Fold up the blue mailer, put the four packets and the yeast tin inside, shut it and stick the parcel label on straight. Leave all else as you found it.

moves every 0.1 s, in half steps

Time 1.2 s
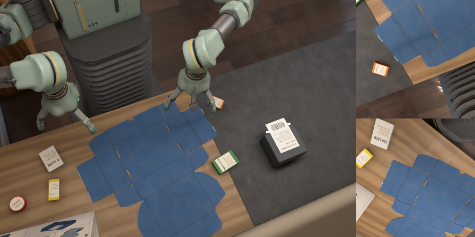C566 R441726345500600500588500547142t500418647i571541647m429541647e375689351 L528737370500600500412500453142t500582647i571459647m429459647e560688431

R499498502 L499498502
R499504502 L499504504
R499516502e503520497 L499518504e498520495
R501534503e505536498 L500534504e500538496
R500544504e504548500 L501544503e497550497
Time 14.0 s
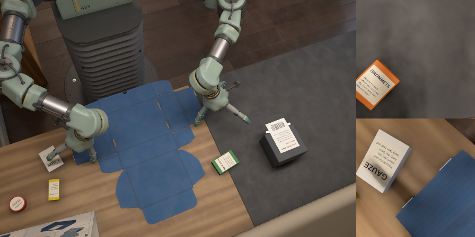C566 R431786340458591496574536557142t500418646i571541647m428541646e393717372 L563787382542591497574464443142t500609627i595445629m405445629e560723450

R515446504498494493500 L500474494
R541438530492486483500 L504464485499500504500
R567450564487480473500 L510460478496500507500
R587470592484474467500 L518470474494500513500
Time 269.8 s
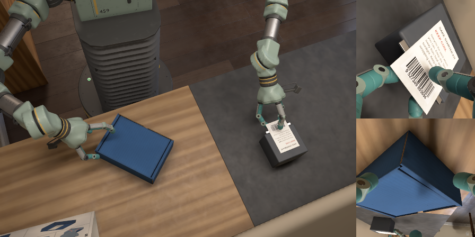C566 R455769343554584512508482598096t500444646i549528647m452528647e370735380 L608778367530565430525424441036t500526647i522487647m477487647e597722477

L498486502t500494500i496503500m505503500
L498474502
L500466498t500494500i496503500m505503500e497484493
L501466496t500494500i496502500m505503500e496482489
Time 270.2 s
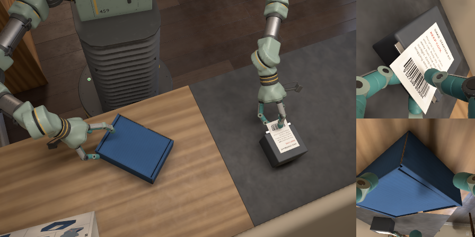C566 R455769343554584512508482598096t500444646i549528647m452528647e370735380 L608775367530564430525424441025t500520647i519489647m482489647e597721477

L501474494t500494500i496502500m505503500e496484489
L501480494t500494500i496502500m505503500e496488487
Lt500494500i496503500m505503500
Lt500494500i496503500m505503500
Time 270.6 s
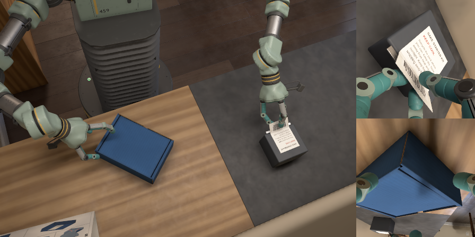C566 R455769343554584512508482598096t500444646i549528647m452528647e370735380 L609773366530565430525424441013t500512647i514492647m487493647e597719476

L498492500t500494500i495503500m505503500
L498488502t500494500i495502500m505503500
L495478509t500494500i495502500m506503500
L491466519t500499499i495503500m506504499
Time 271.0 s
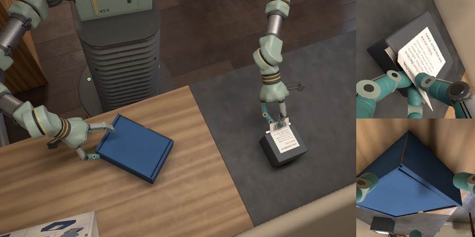C566 R455769343554584512508482598096t500444646i549528647m452528647e370735380 L608771366530564430525424441004t500508648i510494647m492494648e597718476

L485448534i494504499
L481432546i494504499m503503498
L478416551t500491497i494504496m509505495
L476410553t500485494i489507491m515508490
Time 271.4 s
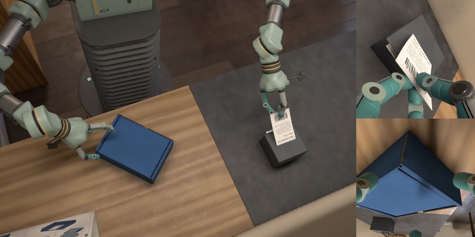C566 R455769343554584512507482598096t500444646i549528647m452528647e370735380 L606762372531564430525423441000t500508648i506495647m493496648e598716482

L476406551t500482491i484510487m520511486
L477410547m519513486e498476536
L482432536i485511489e498480526
L488458523m517513488
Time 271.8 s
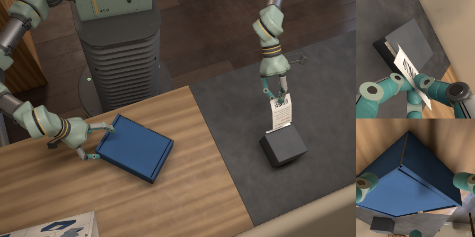C566 R455769343554584512508482598096t500444646i549528647m452528647e370735380 L603750378530564430525423441000t500506647i506495646m494495647e598714489

hold
hold
hold
hold
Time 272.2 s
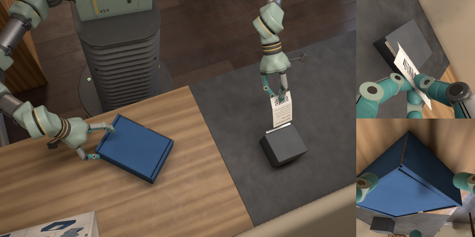C566 R455769343554584512508482598096t500444646i549528647m452528647e370735380 L603749379530564430525424441000t500506647i506495646m494495647e598713490

R500494502498498502500t500508500i493496500m507496500 L466496495500506500500i485510490
R500492502495498503500t500512500i490494500m510494500 L435496486500512500500
R500488500493498505500t500511500i490494500m510494500 L396496476500520500500
R500486500491498505500t500511500i490494500m510494500 L373496468500526500500e489474452
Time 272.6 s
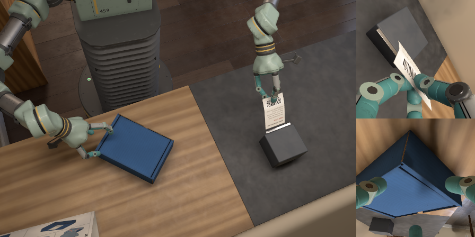C566 R456769343552585510507484598074t500455647i540523647m461522647e371734379 L594748377526565428522424439000t500506647i506494646m494495648e597712488

R500484498489498506500t500511500i489494500m510494500 L358496466500530500500i485511489m516514488e486470443
R500484500489496506500t500511500i489494500m510494500 L352496465500530500500e483468437
R502484500489496506500t500503499i496498499m505497499 L350496465500532500500e479468428
R502484500489496506500t500502500i498499500m502499500 L348496464500532502500e475470423
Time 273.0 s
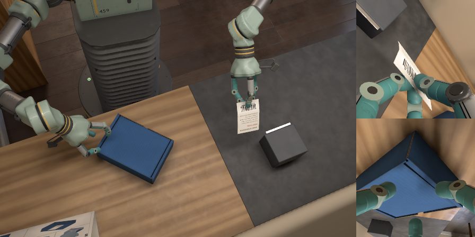C566 R456767342549587507506489599053t500465646i530517646m471517646e371732379 L572748371515565425512424437000t500506647i506495646m494495648e595707480

R502484500489496506500t500502500i497499500m503499500 L348496462500532502500e472470419
R502484500489496506500t500506499i493496498m507496498 L348496464500530502500e469474414
R502482500489496506500t500501500i499499500m501499500 L350496463498530500500e461472409
R502482500489496506500t500504499i495497499m505497499 L350496465498532500500
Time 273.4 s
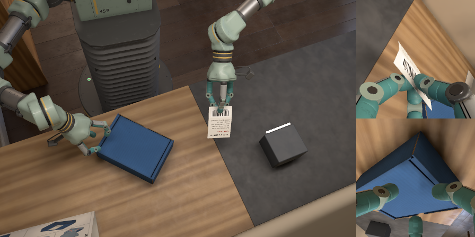C566 R456765342546589502504495600045t500469646i526515646m474515646e372730379 L550748365503564424502424436000t500506647i506495646m494495647e591703468

R502482500489498506500t500499501i502501501m498501501 L350496463500532500500
R504484503489498506500m498501501 L350496465500532500500i484510489m515514488
R504484501489498506500 L350496465500532500500e442484402
R504484501489496506500 L350496465500530500500e436482403
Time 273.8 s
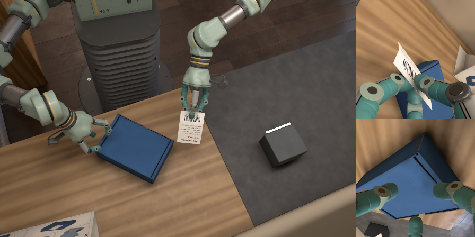C566 R457763342544590499503500600047t500468647i527516646m473515647e373727379 L530748360492565424493424436000t500506647i505494646m494495648e584700454

R502484500489496506500 L350496463500530502500i486511489e432484404
R502484500489496506500 L350496463500530502500e426488406
R502484500489496506500 L350496463500532502500e423494409
R504484501489496506500 L350496465498532500500e419498411
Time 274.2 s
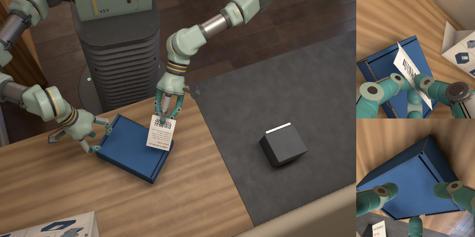C566 R457761341540591494501506600048t500468647i528516646m473516647e374725378 L505748353479565427482424438000t500506647i505495646m494495647e574697441

R504484501489496506500 L350498465498532500500e416502414
R504482501489496506500 L357508468498530500500e417510418
R504482503489498506500 L394544482500522500500i485510489m515515488
R504484503489498506500 L436584498500514502500
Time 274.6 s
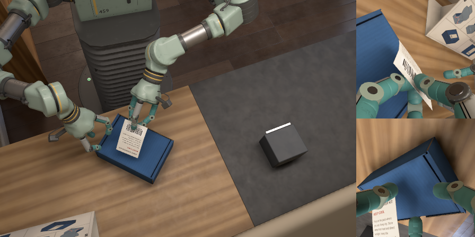C566 R457759341538592489499512599048t500468647i528516646m473516647e375722378 L485750349469565430473424441000t500506647i505495646m494496647e562697429

R504484503489498506500 L479610521500508502500
R506484503489496506500 L504616537
R506486501491496507500 L518604543e529578496
R504488503491496505500 L518586541
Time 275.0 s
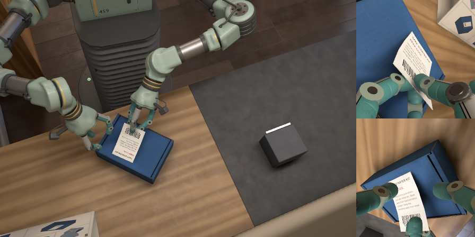C566 R458757340535593485496517598048t500468647i528516646m473516647e376720378 L484767353467564431472423442000t500506647i505495646m494496647e563709425

R502490502 L512556530
hold
Li485509489
hold
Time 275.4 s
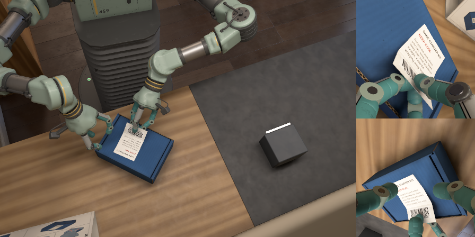C566 R458756340534593484495519598048t500468647i528516646m473516647e376719378 L485773355467564431472423442000t500506647i505494646m494496648e566714425

L501500504
Li486511489
L501494504
L500474502
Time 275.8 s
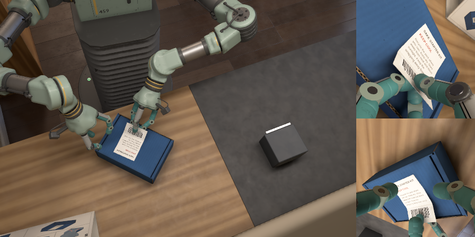C566 R458756340534593484495519598048t500468647i528516646m473516647e376719378 L485773356467564431472423442000t500506647i505495646m494496647e566714426

L500454502
L500452500500504500500
L500464498500508500500
L501482496500512500500
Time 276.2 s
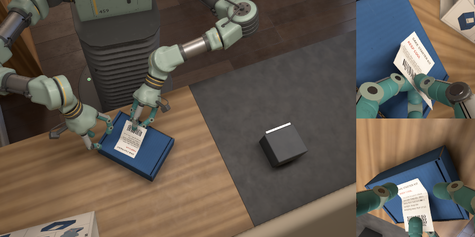C566 R458756340534593484495519598048t500468647i528516646m473516647e376719378 L485767355465564432471423443000t500506647i505495646m494496647e566710427

L501494494500512500500i485510489m514515488
L501520496
L500542498500506500500e498532490
L500544502
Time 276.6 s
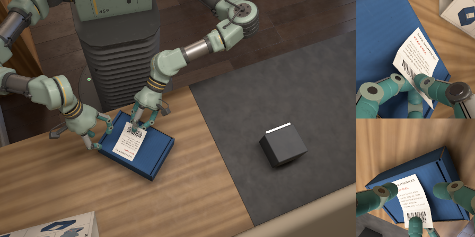C566 R458756340534593484495519598048t500468647i528516646m473516647e376719378 L485770354462564434468424444000t500506647i505495646m494496647e566712427

hold
L499512504
hold
Li485509489
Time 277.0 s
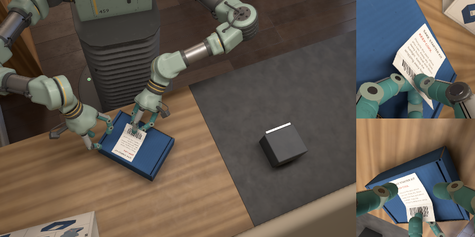C566 R458756340534593484495519598048t500468647i528516646m473516647e376719378 L485773354462564434468423444000t500506647i505495646m494496647e566714426

hold
Lt500484491i486511490m514514489
hold
L502498502
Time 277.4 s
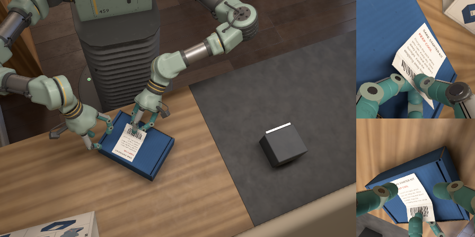C566 R458756340534593484495519598048t500468647i528516646m473516647e376719378 L485773354462564434468424444000t500506647i505494646m494496648e566714426

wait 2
L503496507500502500500
L504494511500504500500
L506496515500508500500i486510490
L506498515500508500500
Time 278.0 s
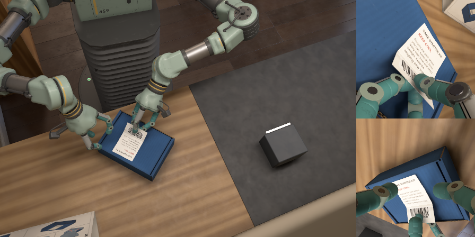C566 R458756340534593484495519598048t500468647i528516646m473516647e376719378 L486773355461564434467424445000t500506647i505494646m494496648e567714427

L504500513
L503500509498504500500
hold
hold
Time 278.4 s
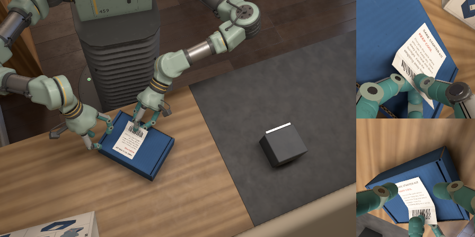C566 R458756340534593484495519598048t500468647i528516646m473516647e376719378 L486773357459564435466423446000t500506647i505494646m494496648e569714428

Li485509489
hold
R504498501 Li486511490
R525504496500502500500
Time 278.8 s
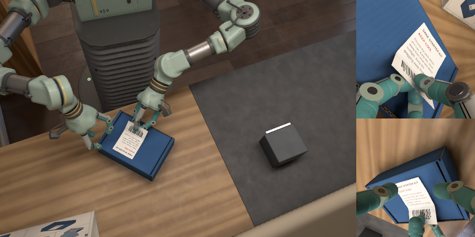C566 R458756340534593484495519598048t500468647i528516646m473516647e376719378 L486773357459564435465423446000t500506647i505494646m494496648e569714428

R550512490
R582520482500504502500
R603526477500504502500
R609534474500506500500
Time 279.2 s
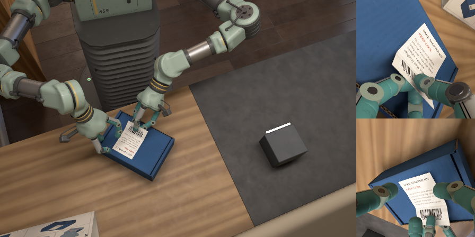C566 R467759338534593484497519598048t500468647i528516646m473516647e385720376 L486773357459564435465423446000t500506647i505494646m494496648e569714428

R603544477
R575558483
R548566491498502500500
R523562495 Li486510490
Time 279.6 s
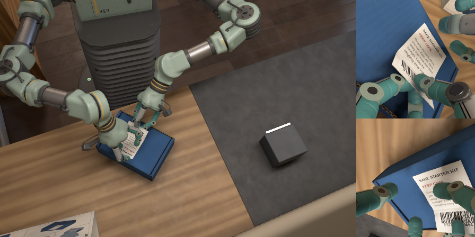C566 R480766335533593483499518598048t500468647i528516646m473516647e397724374 L486773357459564435465423446000t500506647i505494646m494496648e569714428

R510548500
R504534501
R502522502
R499514504
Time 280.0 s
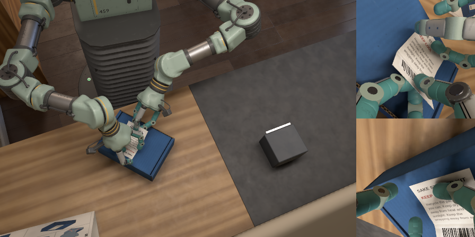C566 R482773334533593482499519598047t500468647i527516646m473516647e399728373 L486773357459564435465423446000t500506647i505494646m494496648e569714428

hold
hold
Ri504503502
hold
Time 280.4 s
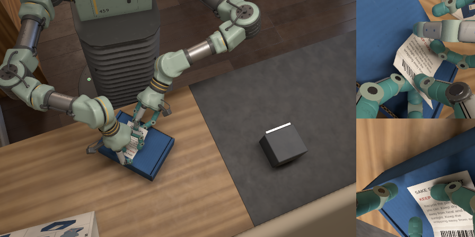C566 R482773334533593482499519598045t500468647i525514645m473516647e398728373 L486773357459564435465423446000t500506647i505495646m494496648e569714428

Ri505504503
Ri506504503 Lt500488493i489508492m511510492
Ri506505504 Lt500496498i496503498m504504498
Ri507505504 Lt500501500i501500500m499500500
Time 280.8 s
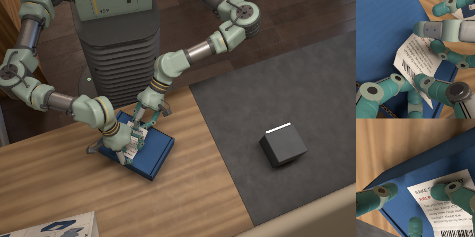C566 R482773334533593482499519598045t500468647i525514645m473516647e398728373 L486773357459564435465423446000t500507647i505494646m494496648e569714428

Ri508506504 Lt500502500i502499500m498499500
Lt500503500i503499500m497498500
Ri509506503 Lt500504500i503498500m496498500
Ri509507503 Lt500510499i509496500m489495499
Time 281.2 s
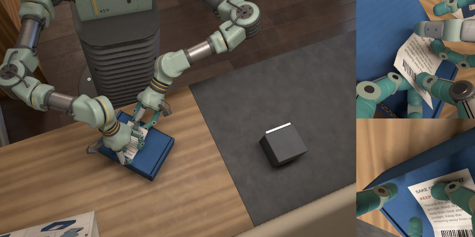C566 R482773334533593482499519598046t500468647i525514646m473516647e399728373 L486773357459564435465423446004t500510648i508493646m492494647e569715428

Ri510507503 Li510496500m488495499
Lt500506499i507498500m488495499
Ri510507503 Li502500501m489496501
Ri511506503 Li500501500
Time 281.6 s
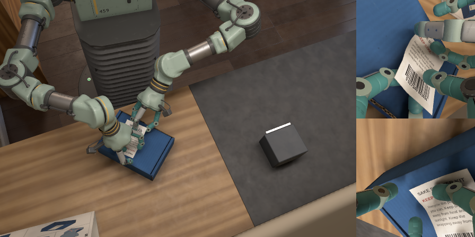C566 R482773334533593482499519598046t500468647i525516646m473516647e399728373 L486773356459564435465423446023t500519647i516490646m482490646e569715428

L501496506
Ri512506503 L504494511t500499500m498500501
Ri512506503 L509494520m499500501
Ri513506503 L514492530m501501500
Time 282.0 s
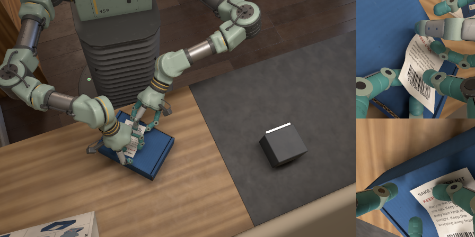C566 R482773334533593482499519598047t500468647i526516646m473516647e399728373 L487773357459564435465423446024t500518646i516490646m479489647e569714429

L520488540m504502500
Ri514506503 L528482545m505502500
L545460537504504499500e533454550
L561440524507508495500
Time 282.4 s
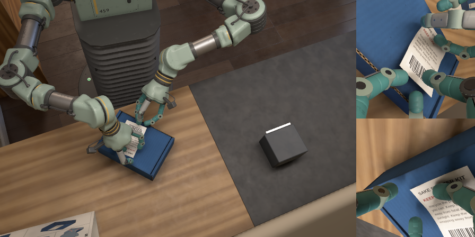C566 R482773334533593482499519598047t500468647i526516646m473516647e399728373 L490771363459564435465423446021t500518646i516491646m483491647e574713434

Ri514506503 L582436496509512493500e525418563
L595446474511516492500e522442554
L602460457511518492500e520472540
Ri514507503 L607466450513520492500e518500525
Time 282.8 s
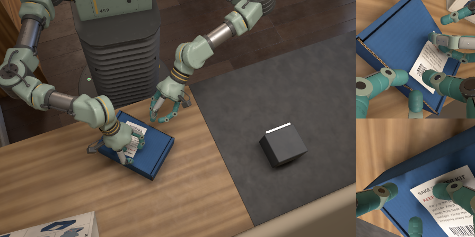C566 R482773335533593482499519598047t500468647i527516646m473516647e399728373 L504763362457569442458428445020t500518646i516491646m484491647e578703442

Ri515507503 L607468448513520492500
L609468448513522492500
L609470448513522492500
L605472449513522492500
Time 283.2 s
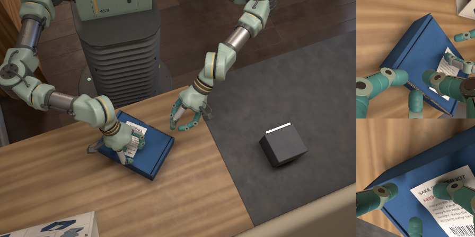C566 R482773334533593482499519598047t500468647i527516646m473516647e399728373 L520759354455575451450434444020t500518646i516491646m484491647e580705444

L592476455511520494500
Ri515507503 L561482471507516495500
L533488485
hold
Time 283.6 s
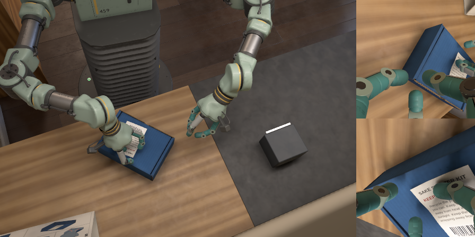C566 R482773334533593482499519598048t500468647i527516646m473516647e399728373 L532756348453578459443438446020t500518646i516491646m484491647e578708441

hold
hold
Ri515507503
L494498501500498500500
L473504504500492498500
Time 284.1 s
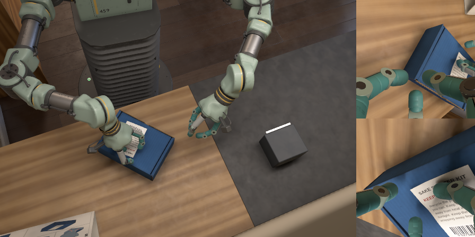C566 R482773334533593482499519598048t500468647i527516646m473516647e399728373 L533756348453579459443438446020t500518646i516491646m484491647e578708440

L448510510502482498500
Ri516507503 L414516517503472496500
L391522522503464496500
L375524523501460496500
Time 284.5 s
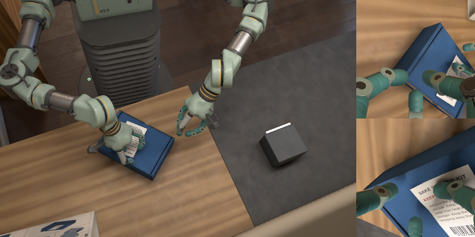C566 R482773334533593482499519598048t500468647i528516646m473516647e399728373 L524758349460580455448440439020t500518646i516491646m484491647e576704440

L368528526501458496500e427426460
L366528526500460498500e412426452
L368530526502462498500
Ri516508503 L375534525502470500500
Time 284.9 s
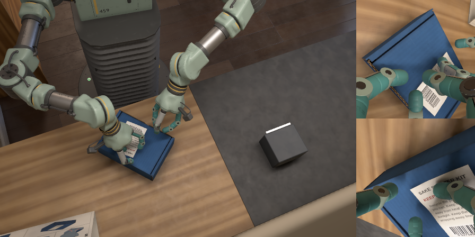C566 R482773334533593482499519598048t500468647i528516646m473516647e399728373 L503763353472581448462441429020t500518646i516491646m484491647e565693434

L383538524502480500500
R496506499 L395538522500488500500
R496504499 L410538518
R496502501 L435536514
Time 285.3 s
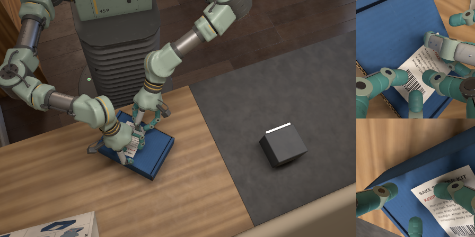C566 R482773334533593482499519598048t500468647i528517647m473516647e399728373 L487769356476581446467441426020t500518646i516491646m484491647e553690426

R496500501 L458536508
L481530503500502500500
Ri515506503 L496522501500506500500
L504514501500510500500
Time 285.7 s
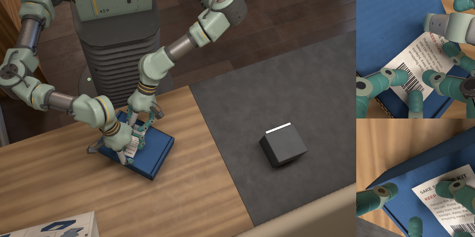C566 R482772334533593482499519598050t500468647i530518647m473516647e399727373 L484774356476581447466441427020t500518646i516491646m484491647e550693423

Ri513505503 L508508499500512500500e510510502
Ri512505502 L510504498500512500500e510508502
Ri511505502 L509502497500512502500e510506504
Ri510505502 L509500495500512500500
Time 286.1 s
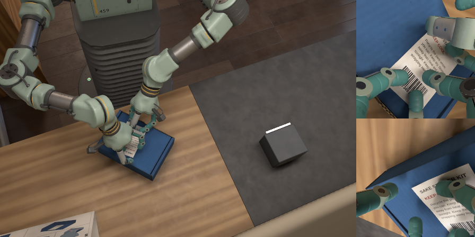C566 R482772334533593482499519598050t500468647i531517648m473516647e399727373 L485775356473581448462441429020t500518646i516491646m484492647e552694423

Ri510504502 L507500497500512500500
Ri509504501
hold
Ri508504501
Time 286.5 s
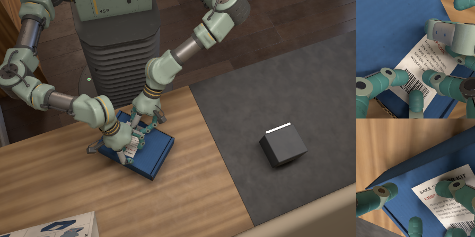C566 R482772334533593482499519598050t500468647i530517647m473516647e399727373 L486775355470581450458441431020t500518646i516491646m484492647e553694424

Ri508503501 Lm501499500
hold
Ri507503501 Li500500501m501498500
hold
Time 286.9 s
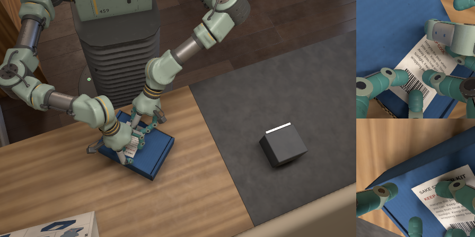C566 R482772334533593482499519598049t500468647i530517647m473516647e399727373 L486775355470581450458441431019t500518646i515491646m485491646e553694424

Ri506502501
R496504501 L500502502500502500500
R496508501 L502506500500504500500m499499500
Ri505502502 L504508501500506500500
R498508502i505502502 L506510499500508500500
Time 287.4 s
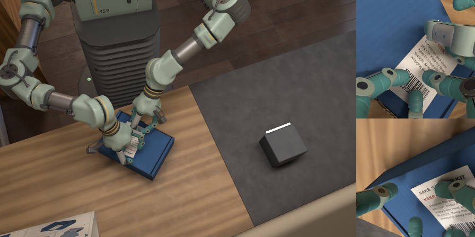C566 R482772334533593482499519598049t500468647i529517646m473516647e399727373 L486775355469581450457441431019t500518646i515492646m485492646e553695424

Ri505502502 L509508497500512500500
L511508496500512500500i502498501m500497501
L511506494500512500500
L511506494500512500500i504497502
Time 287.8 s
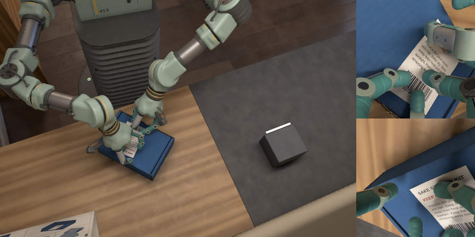C566 R482773334533593482499519598048t500468647i528516647m473516647e399728373 L487775355466581451454441434017t500518646i513493645m484493646e555696424

Li505496502m500495502
Lm501494502
Ri505502502 L504506499i506495503
Lm501493502
